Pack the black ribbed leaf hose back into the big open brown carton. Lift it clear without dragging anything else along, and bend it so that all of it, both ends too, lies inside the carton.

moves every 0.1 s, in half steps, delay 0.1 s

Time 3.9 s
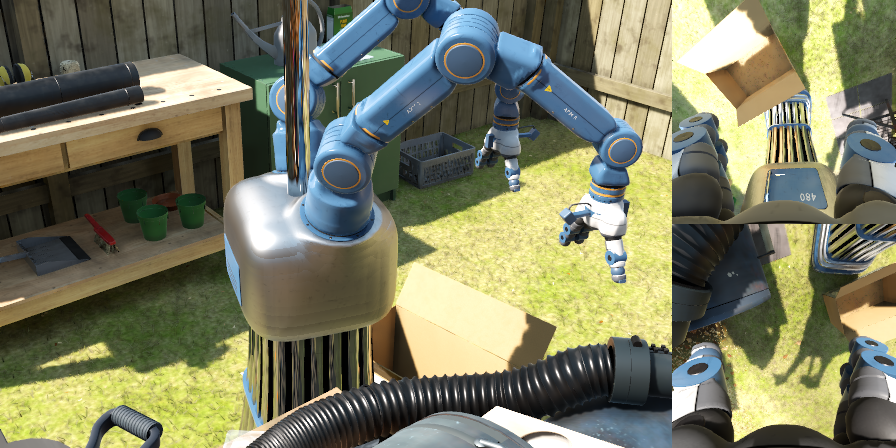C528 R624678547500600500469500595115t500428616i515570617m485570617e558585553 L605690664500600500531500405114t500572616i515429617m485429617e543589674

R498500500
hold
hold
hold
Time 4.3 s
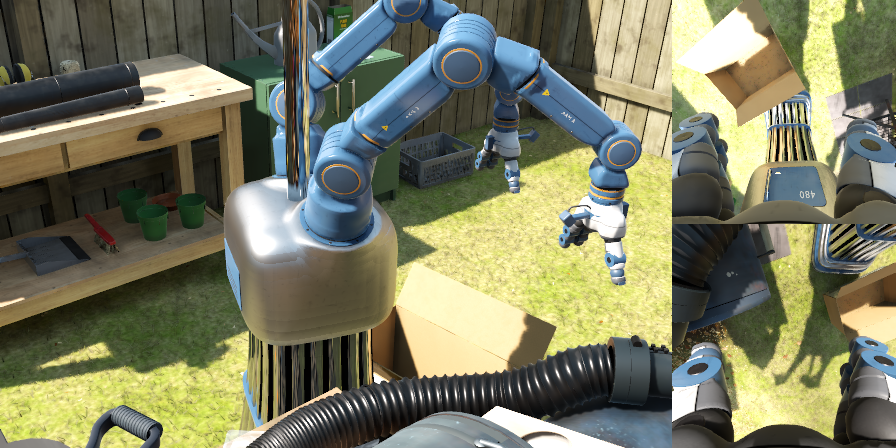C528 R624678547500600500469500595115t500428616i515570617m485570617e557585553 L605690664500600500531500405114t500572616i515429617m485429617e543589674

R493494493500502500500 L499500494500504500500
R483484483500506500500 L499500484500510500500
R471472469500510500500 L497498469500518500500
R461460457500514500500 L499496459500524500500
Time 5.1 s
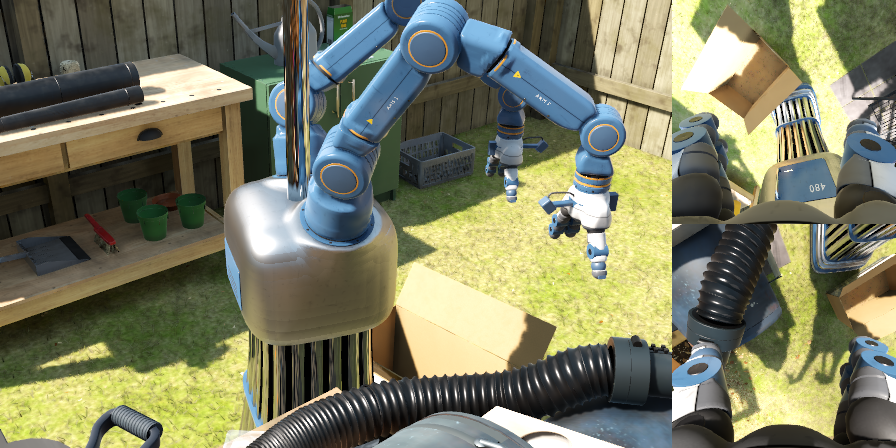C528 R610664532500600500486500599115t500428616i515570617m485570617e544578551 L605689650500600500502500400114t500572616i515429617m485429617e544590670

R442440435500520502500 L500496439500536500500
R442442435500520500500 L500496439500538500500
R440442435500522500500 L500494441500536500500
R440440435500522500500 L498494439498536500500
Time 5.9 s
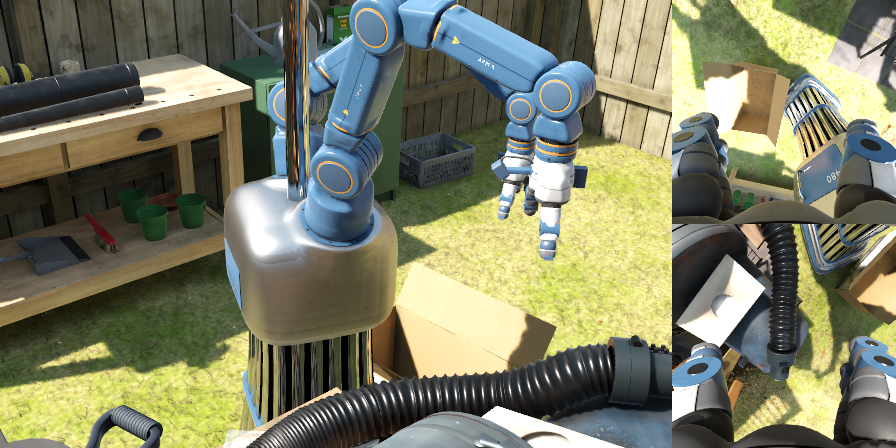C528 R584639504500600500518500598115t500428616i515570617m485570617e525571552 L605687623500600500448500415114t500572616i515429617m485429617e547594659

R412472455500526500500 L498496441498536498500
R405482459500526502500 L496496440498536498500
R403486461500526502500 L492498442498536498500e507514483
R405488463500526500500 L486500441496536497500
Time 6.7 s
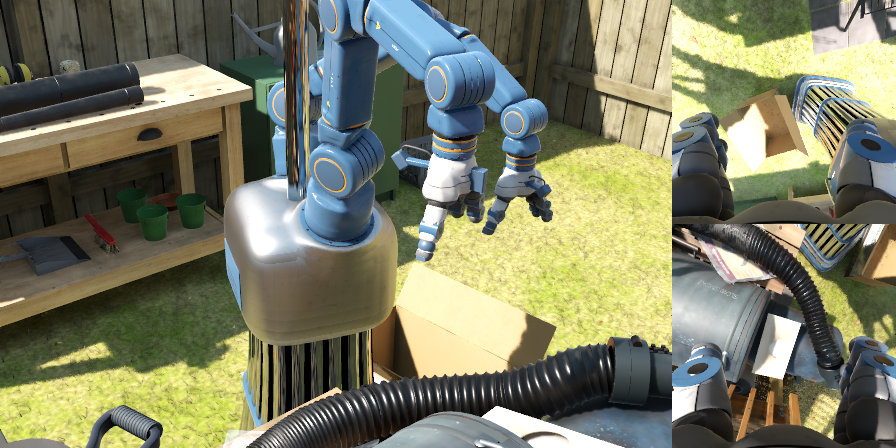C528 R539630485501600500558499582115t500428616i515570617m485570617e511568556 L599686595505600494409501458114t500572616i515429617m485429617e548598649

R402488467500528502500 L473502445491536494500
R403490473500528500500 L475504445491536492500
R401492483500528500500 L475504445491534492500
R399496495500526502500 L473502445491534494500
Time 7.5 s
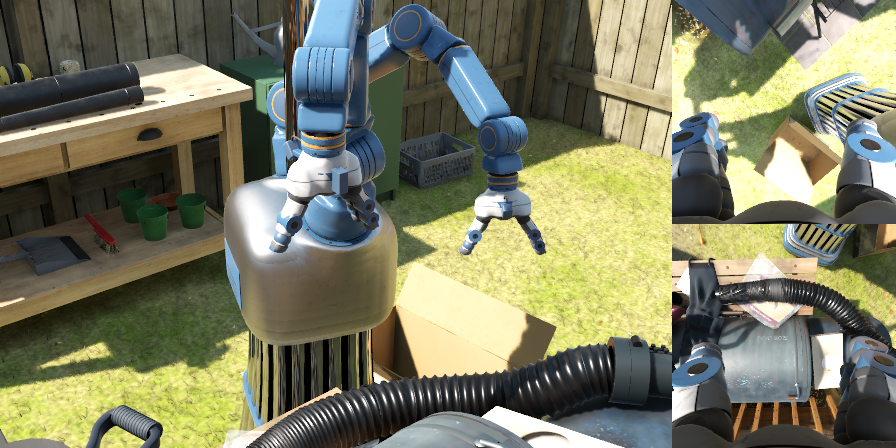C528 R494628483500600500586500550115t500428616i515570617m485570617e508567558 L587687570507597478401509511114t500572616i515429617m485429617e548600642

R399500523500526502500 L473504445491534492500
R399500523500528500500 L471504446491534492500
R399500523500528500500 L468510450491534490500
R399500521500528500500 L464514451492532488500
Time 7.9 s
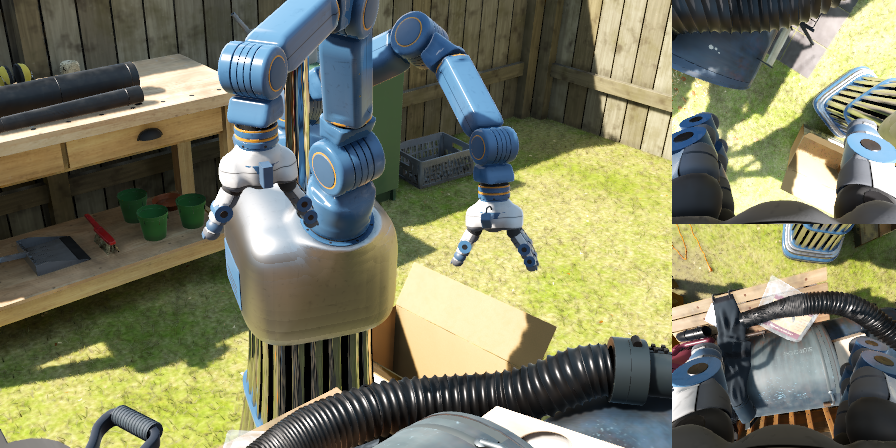C528 R472628488500600500595500531115t500428616i515570617m485570617e509568556 L580689559506595470408517536114t500572616i515429617m485429617e548603638

R409498519500524502500e553538416 L461516453492532486500
R424498515500520502500e537546415 L457520454493532485500
R443500513500514502500 L456520458493530483500
R462500508500508500500 L454520460493530483500
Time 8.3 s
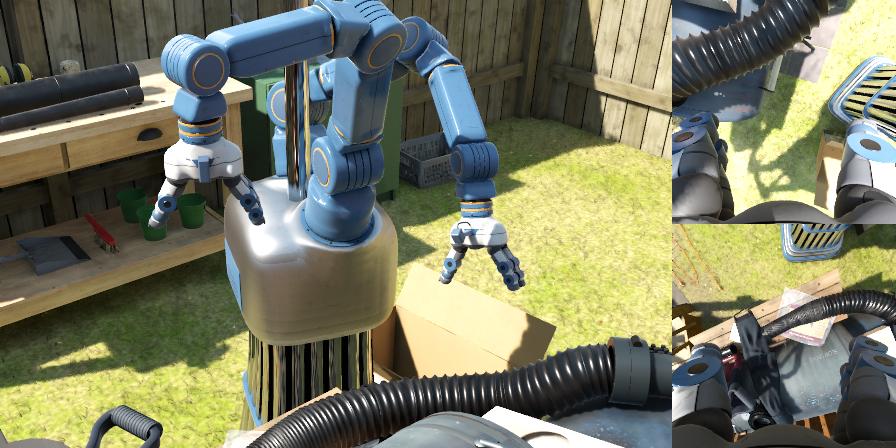C528 R455628492500600500599500516115t500428616i515570617m485570617e516576539 L571693548509593463422530556114t500572616i515429617m485429617e546604633

R483498505500504500500 L454520460493532485500
R496500501 L456520458493532485500
L458522458493532483500
L458520458493532483500
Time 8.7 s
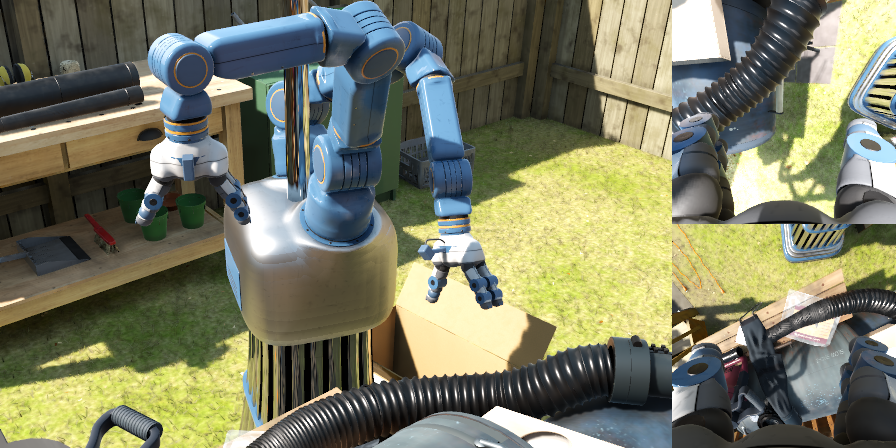C528 R453628493500600500599500514115t500428616i515570617m485570617e516577537 L562697540510589456440540569114t500572616i515429617m485429617e544605628

L454520458493530485500
L454520458493530485500
L456520458491532482500
L458520458491532482500
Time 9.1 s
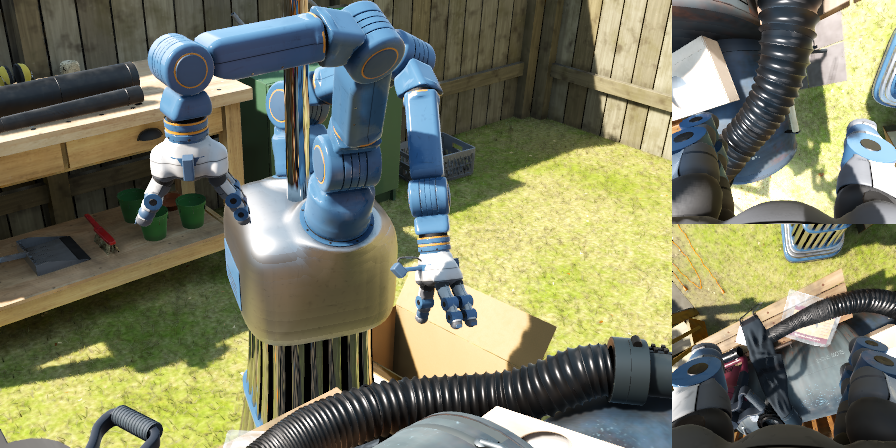C528 R453628493500600500599500514115t500428616i515570617m485570617e516577537 L552702531510585449464551578114t500572616i515429617m485429617e539607619

R500500500 L462518463494528485500
L467514468494522487500
L475512478495516491500
L486506487499510496500
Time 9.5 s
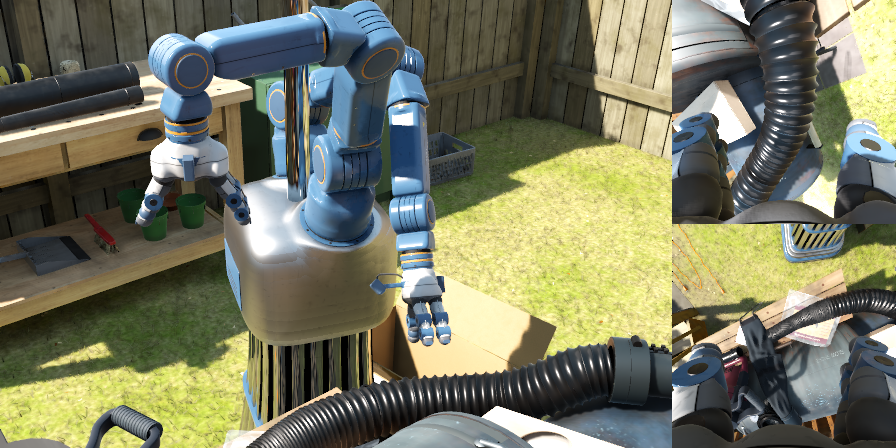C528 R453628493500600500599500514115t500428616i515570617m485570617e516577537 L543706523508581443487558580114t500572616i515429617m485429617e532609610

L495502495498504498500
hold
hold
hold
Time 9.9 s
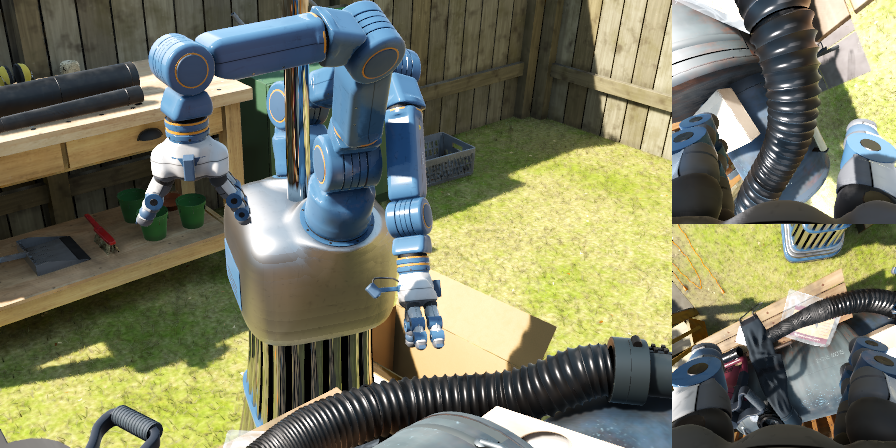C528 R453628493500600500599500514115t500428616i515570617m485570617e516577537 L543706522508581442489559580114t500572616i515429617m485429617e531609609

L502520490
L503544480
L505570470502502500500
L506578465e519588475
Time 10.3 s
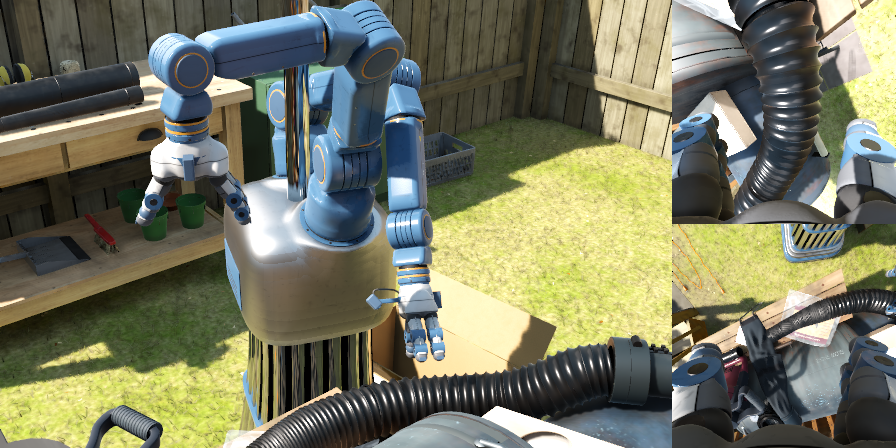C528 R453628493500600500599500514115t500428616i515570617m485570617e516577537 L543713519508581442490558580114t500572616i515429617m485429617e531614607

L506552477e516562489
Le512526500
L500500498t500499500i500502500m500502500
L500518490t500495500i500505500m500505500e510530500
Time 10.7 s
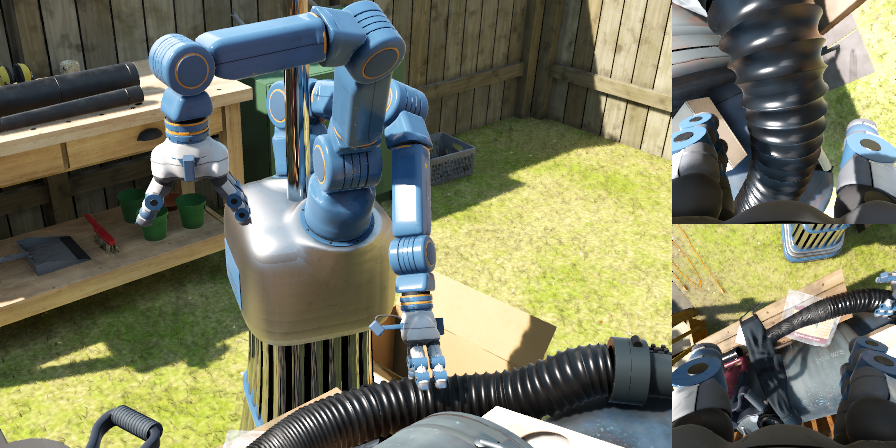C528 R453628493500600500599500514115t500428616i515570617m485570617e516578537 L544722515507581443490558581114t500572616i515430617m485430617e535627604

L502540474i500505500m500505500
L505542472t500495500i500504500m500504500
L503530480t500495500i500504500m500504500
L502514490t500498500i500501500m500501500e506530501
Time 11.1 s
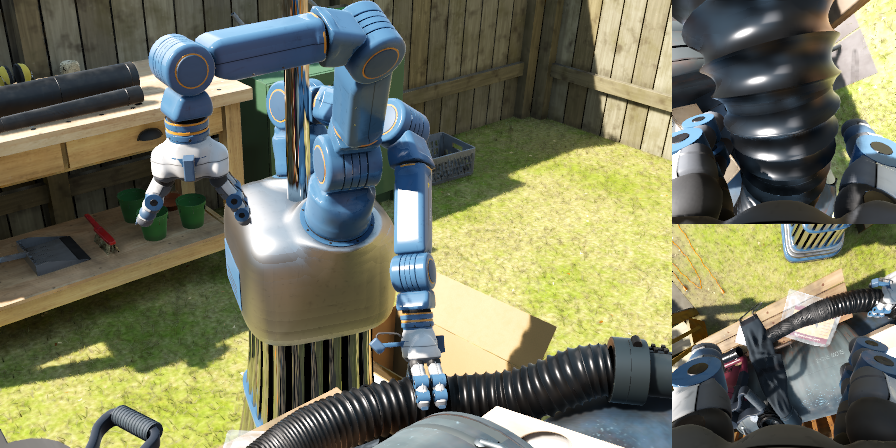C528 R453628492500600500599500514115t500428616i515570617m485570617e516577537 L544730510507582443490558581107t500565616i515436618m485436618e536639603

Lt500492502i500506501m500506501e506512503
Lt500499500i500502500m500502500
Lt500495501i500504501m500504501
Lt500502499i500499499m500499499
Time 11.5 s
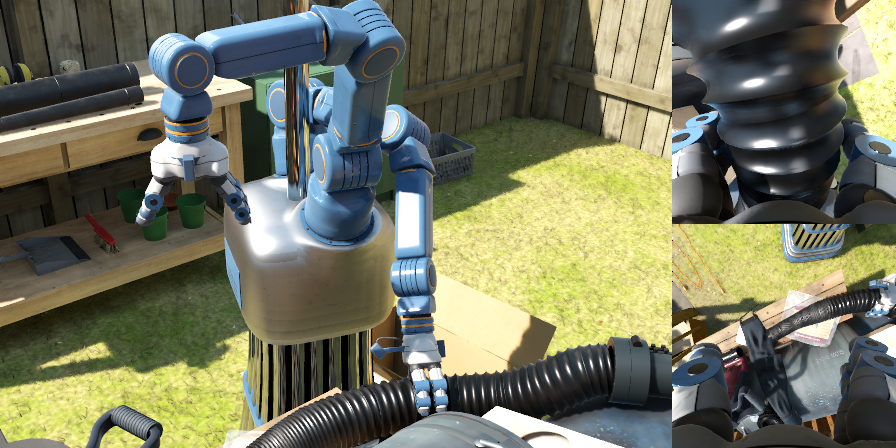C528 R453628493500600500599500514115t500428616i515570617m485570617e516577537 L545731509507581442490558581099t500561617i515439618m485439618e537641603

Lt500498499i500503499m500503499
Lt500498499
Lt500497499i500504499m500504499
Lt500501500i500498500m500504500
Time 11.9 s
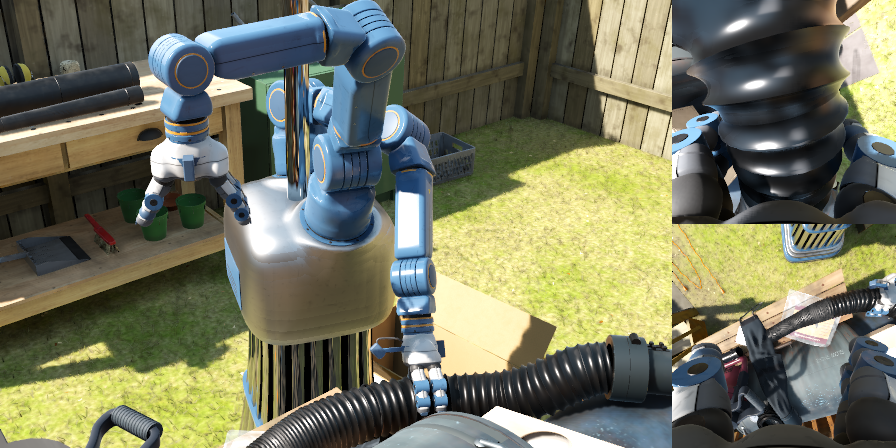C528 R453628493500600500599500514115t500428616i515570617m485570617e516577537 L544731509507581442490558581096t500560616i515441617m485442617e537641603

Lm500505500
L500498500t500495501i500505501m500503501
Lt500485501i500513501m500509501
Lt500477500i500519500m501514500
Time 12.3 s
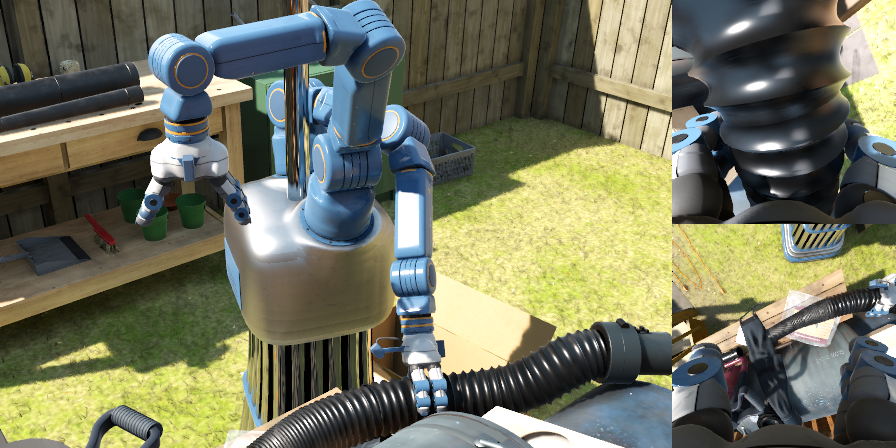C528 R453628493500600500599500514115t500428616i515570617m485570617e516577537 L544731509507581443490558581093t500559616i515443618m484445618e537641603

Lt500476499i500518500m501517500
Li500519500m501517500
hold
Lm502517500
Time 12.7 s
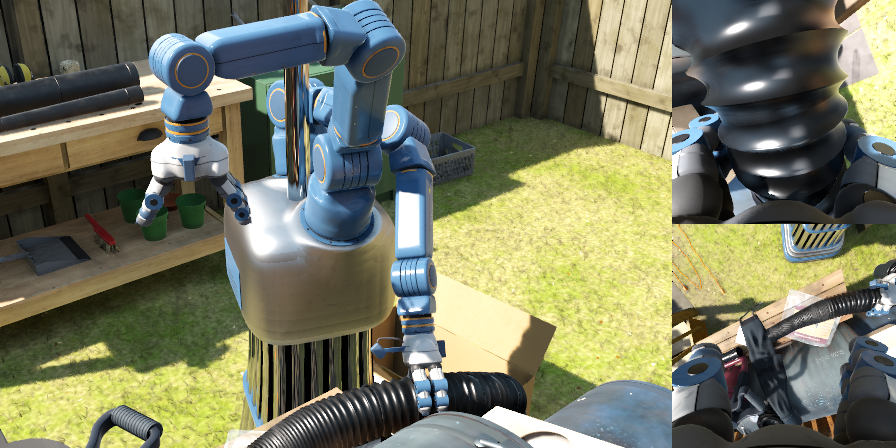C528 R453628493500600500599500514115t500428616i515570617m485570617e516577537 L544731510507582443488558581091t500558616i513443617m482446617e537641603

Li503519500m504516500
hold
L500488498
L500474498498504500500
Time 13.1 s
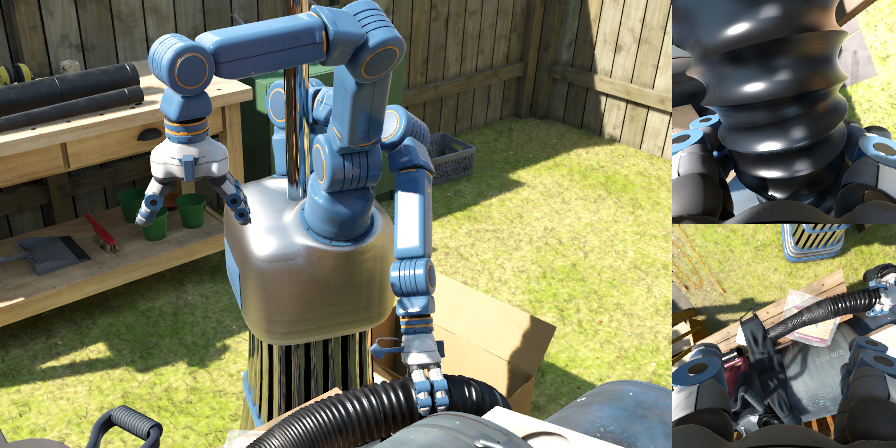C528 R453628493500600500599500514115t500428616i515570617m485570617e516577537 L544730509507582443488557581091t500558616i513443617m483446617e537640603

L500452498498502502500
L498430498497502504500
L496408497497500506500
L496394499499500508500
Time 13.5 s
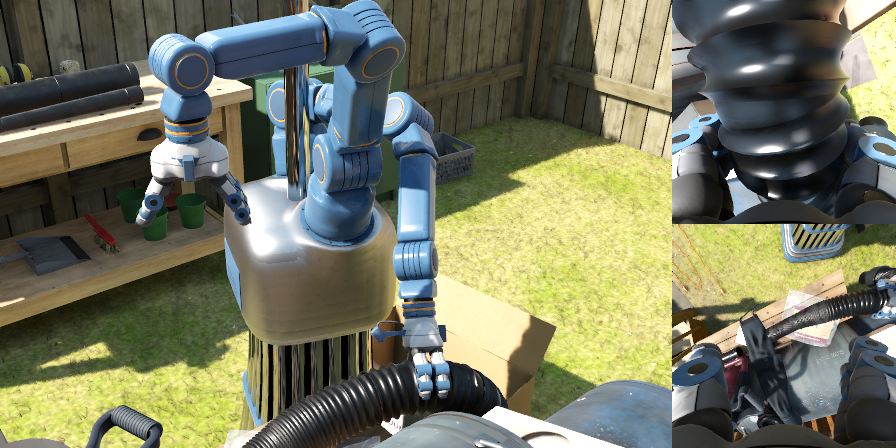C528 R453628492500600500599500514115t500428616i515570617m485570617e516577537 L544717509505581442485558580091t500558616i514444617m484446618e539632607

L498388500499500508500
L498390498497500508500
L496390497497498508500
L496390497499498508500e506464523
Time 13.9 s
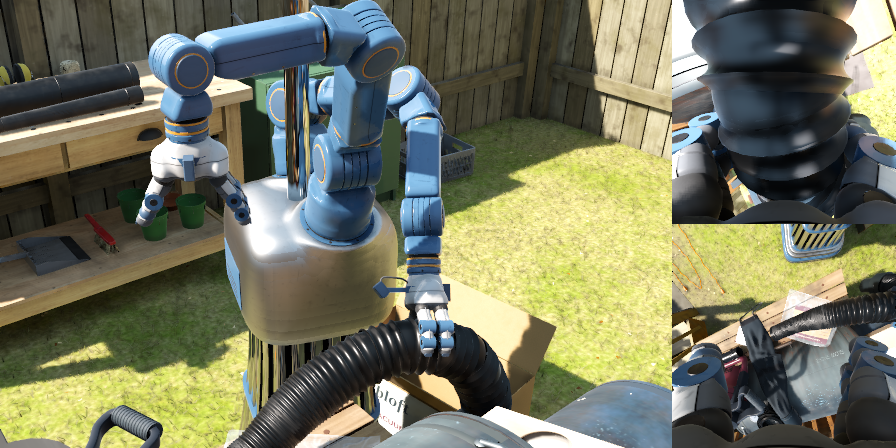C528 R453628492500600500599500514115t500428616i515570617m485570617e516577537 L543694509500581441479558579091t500558616i516444617m485446618e542622613

L496390497499498508500e504468523
L496392499497498508500e501466520
L498392500497498508500
L498392500497498508500
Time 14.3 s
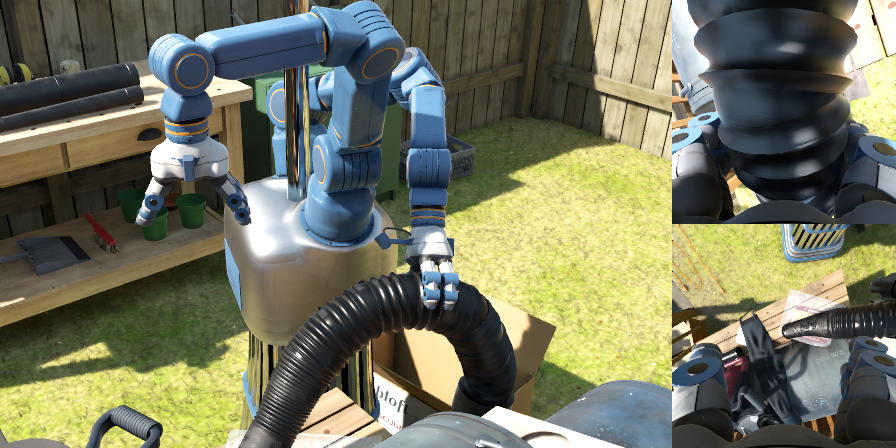C528 R453628492500600500599500514115t500428616i515570617m485570617e516577537 L542670508496580440474557578091t500558616i516444617m485446618e542614618

L496394501499498508500
L497396504499496508500
L505402517499496504500
L515408531502496498500
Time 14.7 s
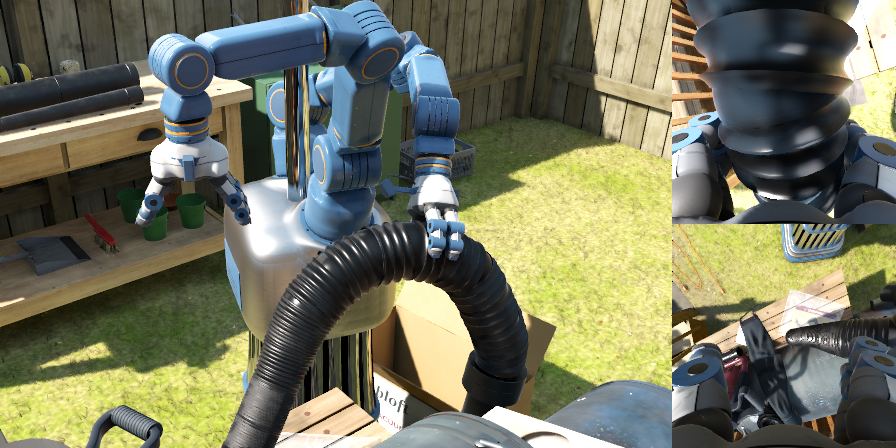C528 R453628492500600500599500514115t500428616i515570617m485570617e516577537 L542650509494579439470557577091t500558616i516444617m485446618e540609619

L524416547505494493500e495460532
L529420558506494489500
L532424562508494487500i498518501
L534424563508494487500
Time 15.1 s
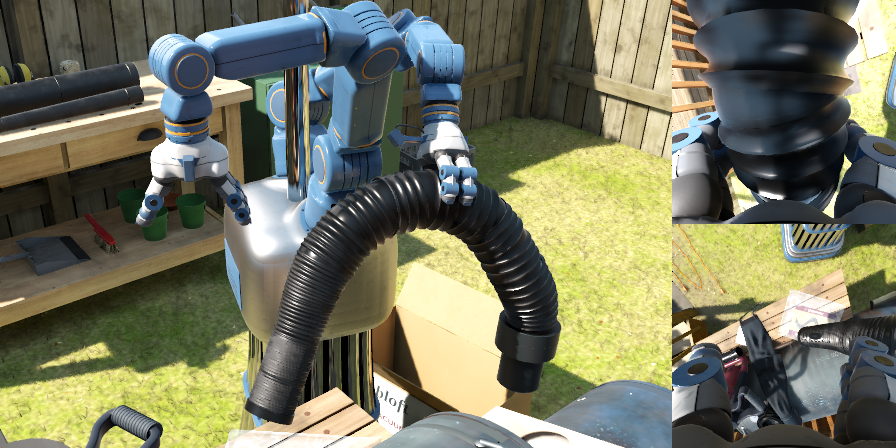C528 R453628493500600500599500514115t500428616i515570617m485570617e516577537 L549630522502582443470555578091t500558616i516444617m485446618e538597628

L531430558508494489500
L526438551506494489500
L520454538506496491500
L512472524503498494500
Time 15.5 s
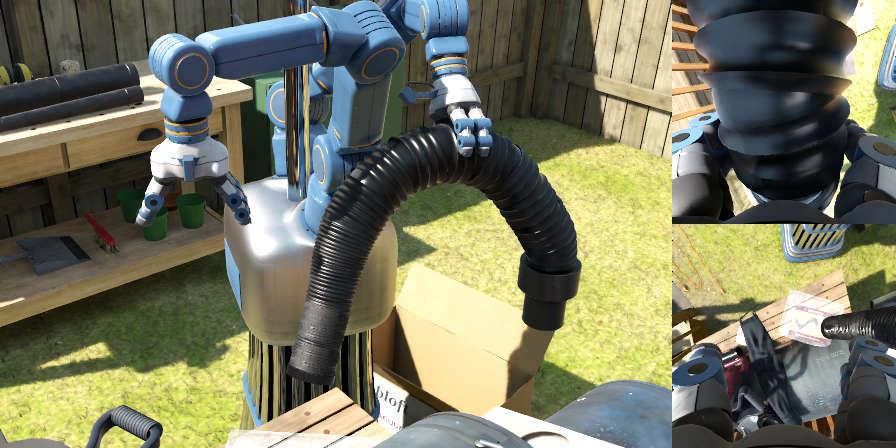C528 R453628493500600500599500514115t500428616i515570617m485570617e516577537 L555617533511585448471553580091t500558616i515444618m485446618e535590635

L504486511
hold
L500496500
hold
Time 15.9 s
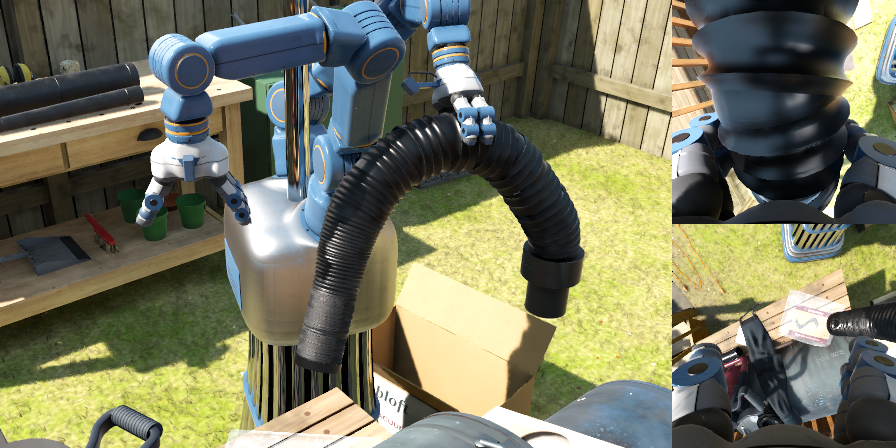C528 R453628493500600500599500514115t500428616i515570617m485570617e516577537 L555615534511585448471553580091t500558616i515444618m485446618e535589636

hold
L505498509500496498500
L513498518502492498500
L526500535506488499500
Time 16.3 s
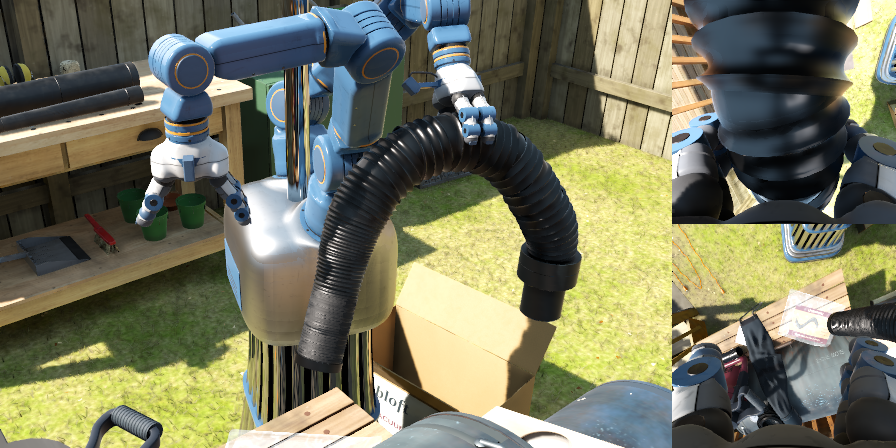C528 R453628492500600500599500514115t500428616i515570617m485570617e516577537 L557615536513585449469552580091t500558616i515444618m485446618e535588637

L540502551510480500500
L554502566512474500500e509492530
L560504577514470500500e509494532
L565504582514470500500e503490529
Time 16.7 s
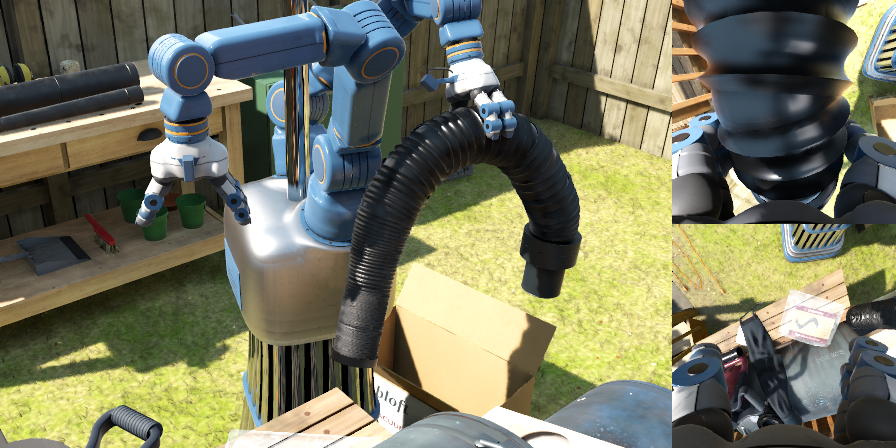C528 R453628493500600500599500514115t500428616i515570617m485570617e516577537 L568617549521589461454545577091t500558616i515444618m485446618e536587643

L563504580516470501500e502494525
L562502578516468501500
L563504580514468500500
L563504580514468500500
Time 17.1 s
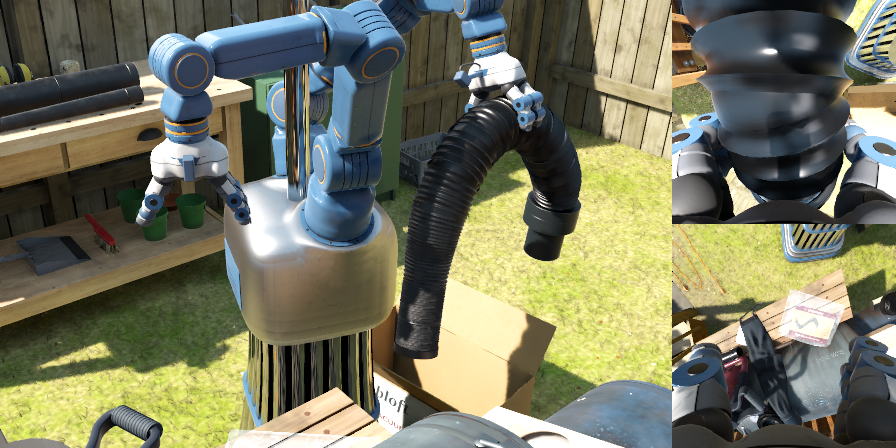C528 R453628492500600500599500514115t500428616i515570617m485570617e516577537 L582618567527593477436536568091t500558616i515444618m485446618e537586648

L563504580516468501500
L559506581516470501500
L553508580514470500500
L542512584514468502500
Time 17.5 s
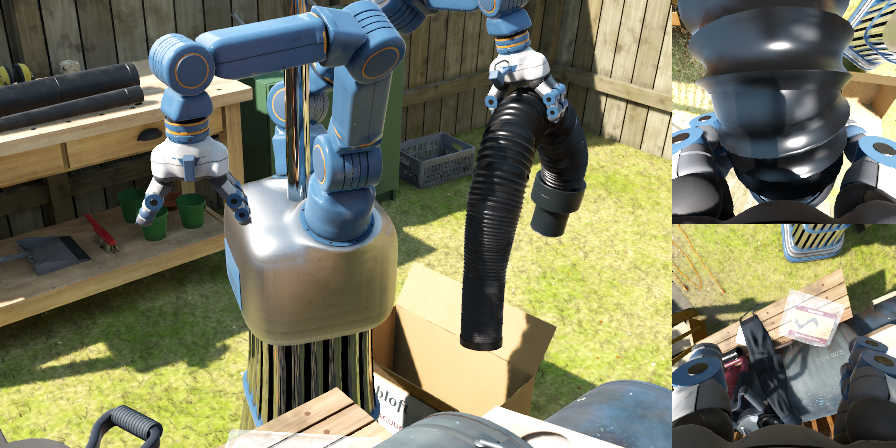C528 R453628492500600500599500514115t500428616i515570617m485570617e516577537 L596620585529595494421528554091t500558616i515443618m485446618e539587651

L532520589511468504500
L519526591509468506500e507498544
L508530593509466506500
L504532594509466506500
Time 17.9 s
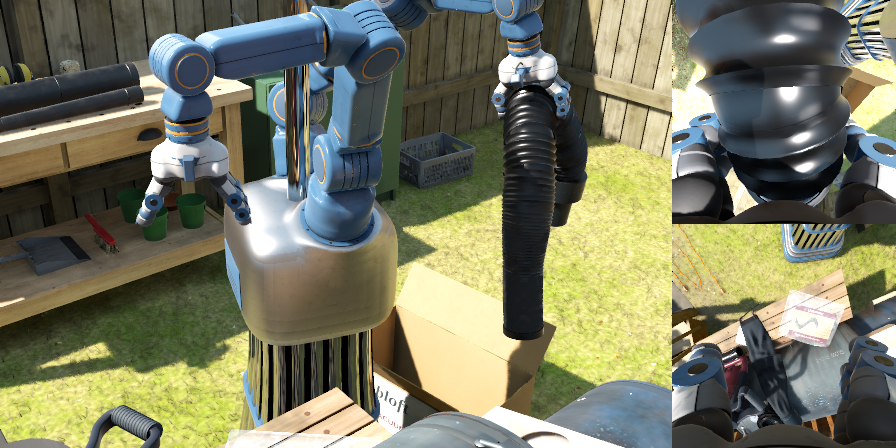C528 R453628493500600500599500514115t500428616i515570617m485570617e516577537 L602627605524597508408520534091t500558616i516443618m485445618e540586660

L504532594509468506500
L504532594509468506500
L506532594509466508500
L506532594507466507500
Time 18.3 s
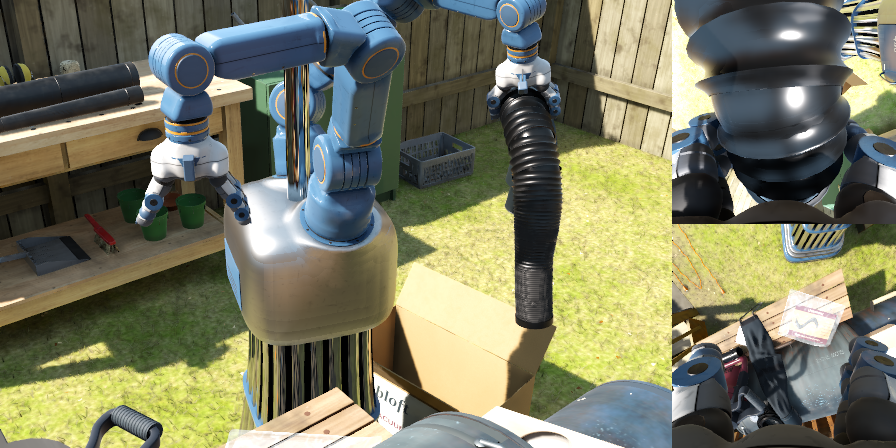C528 R453628493500600500599500514115t500428616i515570617m485570617e516577537 L603635626515597519401513510091t500558616i516443618m486445618e539585669

L507532592507468505500e503506539
L504532594509468506500
L504532594509468508500
L503534592509466508500
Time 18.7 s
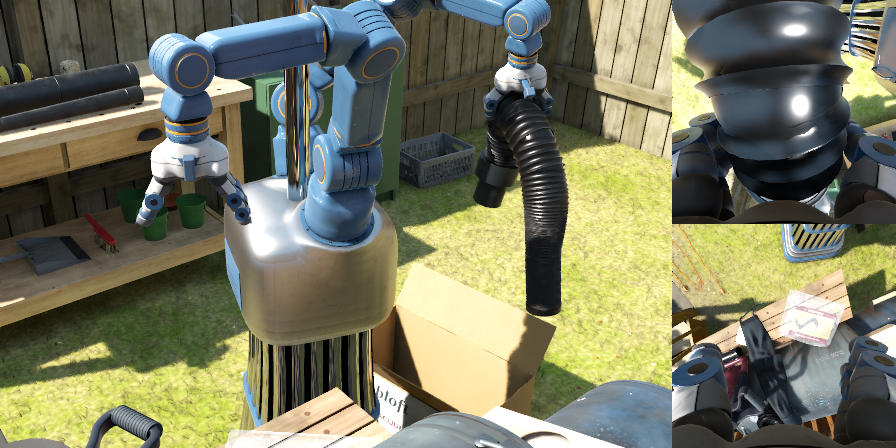C528 R453628493500600500599500514115t500428616i515570617m485570617e516577537 L605643647504596527401508486091t500558616i516443618m486445618e540587678

L497536589507466505500t500477500i497519500
L487540587505468505500
L476544583505468505500
L468548580503466505500
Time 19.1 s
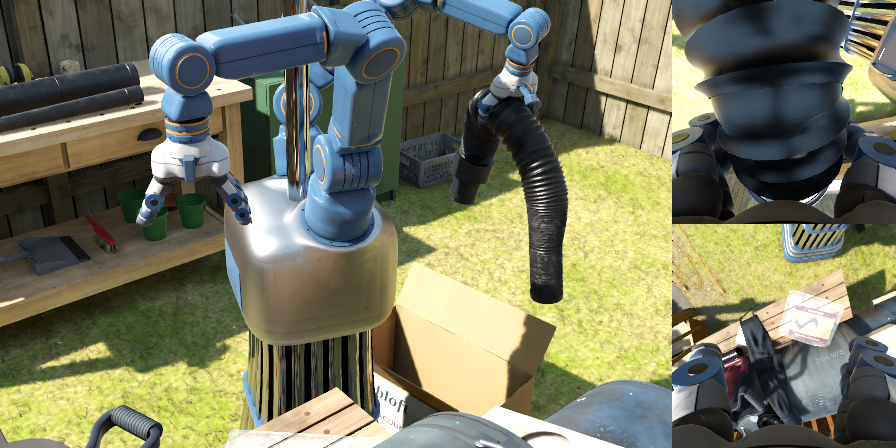C528 R453628493500600500599500514115t500428616i515570617m485570617e516577537 L602653667492595529408504461091t500558616i516443618m486445618e539588686

L464552577501466504500e488506545
L463552577501466504500
L462552579501466504500
L461552576501466504500
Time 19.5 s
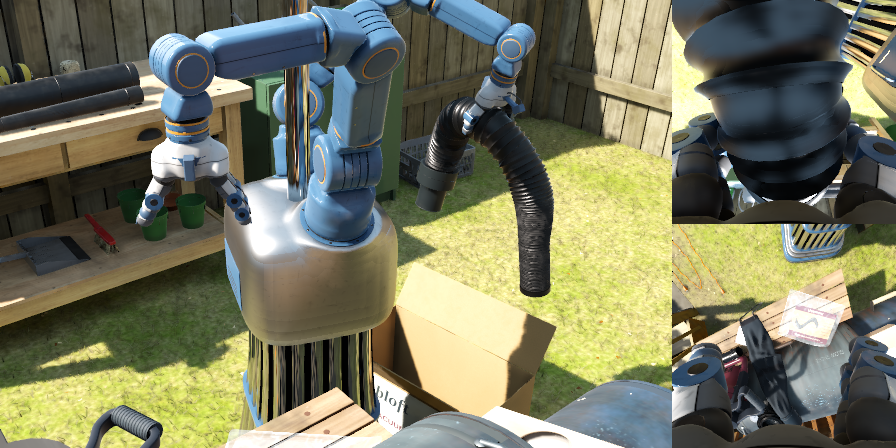C528 R453628493500600500599500514115t500428616i515570617m485570617e516577537 L594665685481595525421501438091t500558616i516443617m486445618e536589696

L461552576501466506500
L463550577501466506500
L463552577501466504500
L465548571503470505500
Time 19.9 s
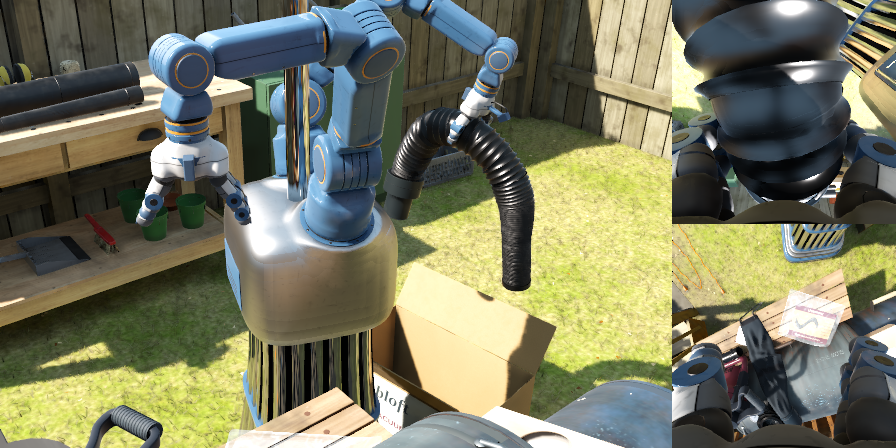C528 R453628493500600500599500514115t500428616i515570617m485570617e516577537 L586678702471594518441498420091t500558616i516443617m486445618e534592704

L469540562503474505500e497520532
L478528543502480502500
L487516526502488502500m499517499
L494506513502494502500
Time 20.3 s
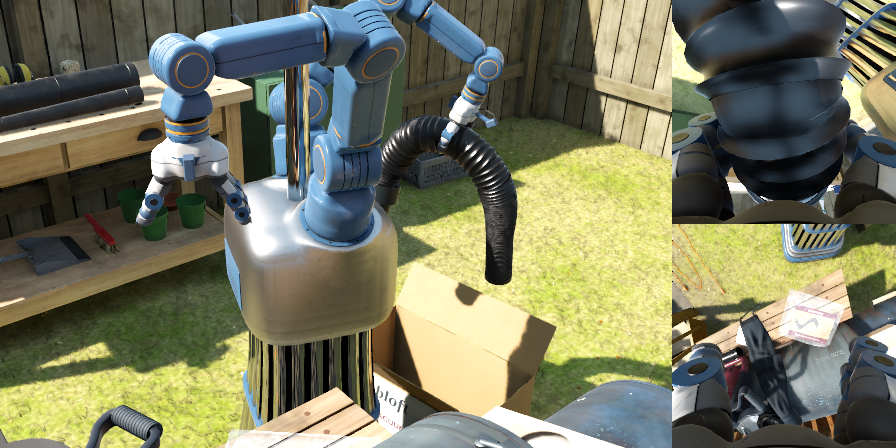C528 R453628493500600500599500514115t500428616i515570617m485570617e516577537 L581685713466593514454497411091t500558616i516443617m486445618e533595710

hold
hold
hold
hold
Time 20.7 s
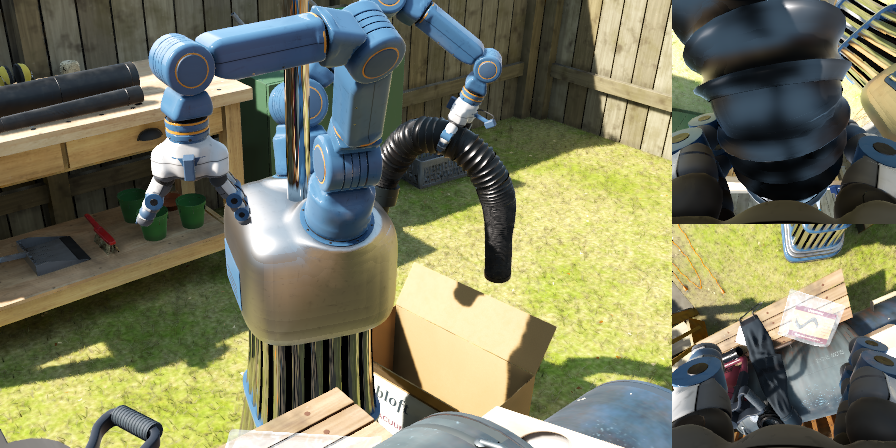C528 R453628493500600500599500514115t500428616i515570617m485570617e516577537 L581685713466593513455496411091t500558616i515443617m485445618e533595710

hold
hold
L500494500504500503500
hold
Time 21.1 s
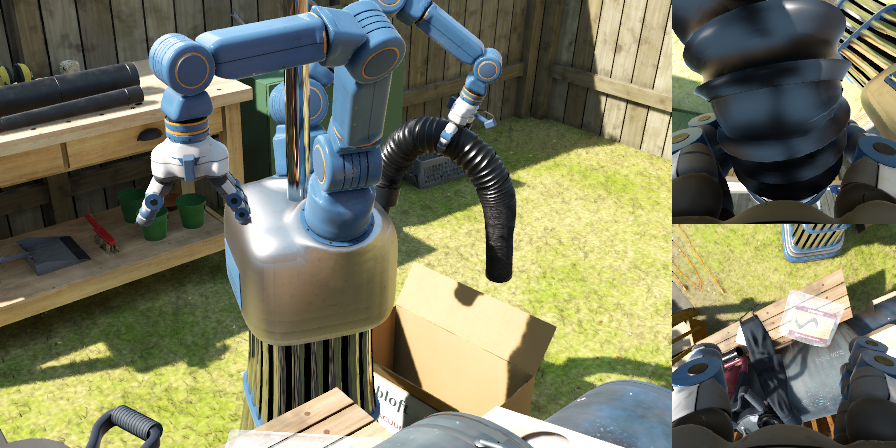C528 R453628493500600500599500514115t500428616i515570617m485570617e516577537 L581685713466593514455497411091t500558616i515443617m485445618e533595710

L498496498502500500500
L498498498
hold
R500504500 L500500500
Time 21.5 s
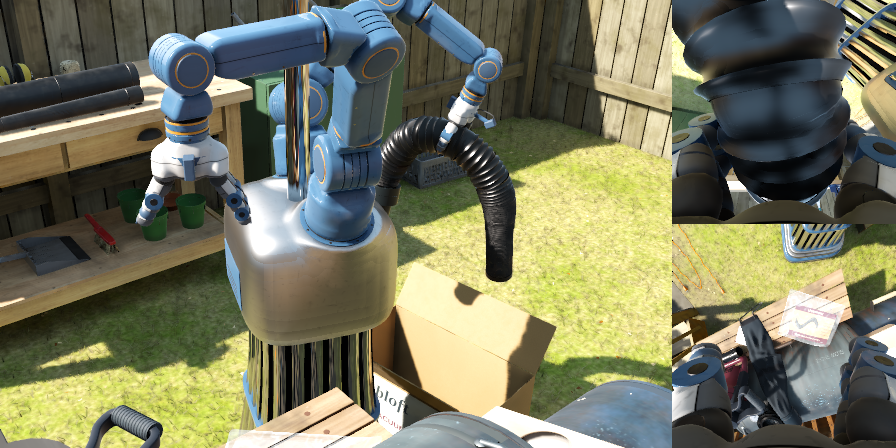C528 R453628493500600500599500514115t500428616i515570617m485570617e516577537 L581685713466593514455497411091t500558616i515443617m485445618e533595709

R500510500e500512498 L500508500e500510500
R498518500e501524496 L500516500e500520500
R498528498e500530498 L500524500e500528500
R498534500e500534500 L500530500e500534498
